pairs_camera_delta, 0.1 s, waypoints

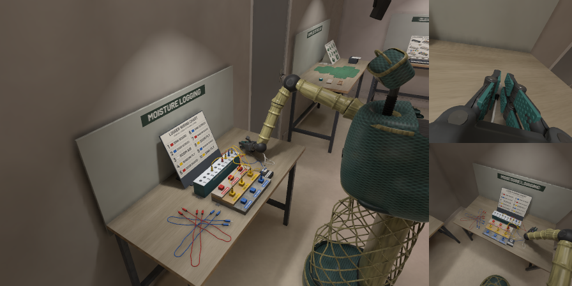R 217 13 2157, -47 -7 88, 85 -30 43, 11. Base. Camera 1166, -5 -85 -52

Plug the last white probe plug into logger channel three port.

position x=-3 y=-26 z=-18 rotation rx=+0.1 ry=-0.1 rz=+0.0 grip=-11 | base forward=+0 left=+0 turn_left=+0.0
